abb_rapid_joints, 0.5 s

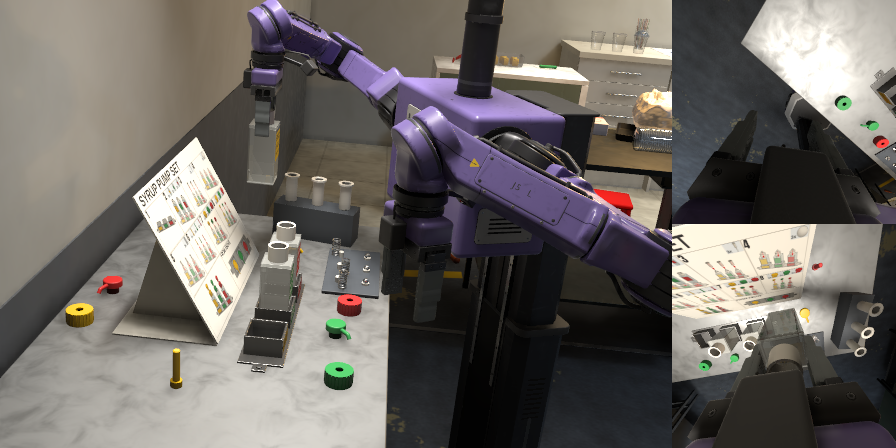R joints 139 78 68 128 -18 -133 122, 358 -295 322, 0 -2 -100, -37 -93 1, 56. L joints 122 105 80 135 -23 -144 99, 309 390 262, 0 0 -100, 16 -99 0, 74. Torso joints 762. Base. Camera 705 1242 705, -30 -89 -35, -95 29 8
T_ROB_R: MoveAbsJ [139.1,78.1,67.8,128.0,-17.6,-132.9,121.6], vmax, fine, tool0;
T_ROB_R: g_MoveTo 55.6;
T_ROB_L: MoveAbsJ [122.0,105.2,80.4,135.5,-23.3,-143.8,98.6], vmax, fine, tool0;
T_ROB_L: g_MoveTo 73.5;
Set_torso [761.6];
Set_base [0.0,0.0,0.0];

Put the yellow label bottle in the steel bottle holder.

T_ROB_R: MoveAbsJ [130.8,43.3,74.9,118.0,-23.4,-108.3,126.3], vmax, fine, tool0;
T_ROB_R: g_MoveTo 45.7;
T_ROB_L: MoveAbsJ [122.1,105.3,80.4,135.5,-23.3,-143.7,98.5], vmax, fine, tool0;
